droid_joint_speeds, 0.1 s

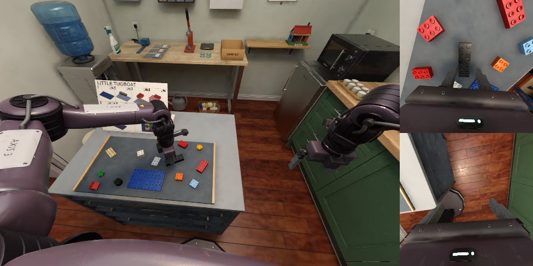R joints -38 125 29 112 -66 19 136, 439 -335 206, 0 0 -100, 0 -100 0, 110. L joints 89 42 -111 93 -69 -1 81, 488 213 61, -1 0 -100, -87 -49 0, 46. Torso joints 810. Base. Camera 134 11 669, 66 11 -75, 16 -99 0

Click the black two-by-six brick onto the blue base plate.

[0.01, 0.00, 0.00, 0.01, -0.01, 0.00, 0.00, 0.00, -0.02, -0.12, -0.01, -0.13, 0.00, 0.05, 0.06, 0.58, -0.001, 0.000, 0.000, 0.00]
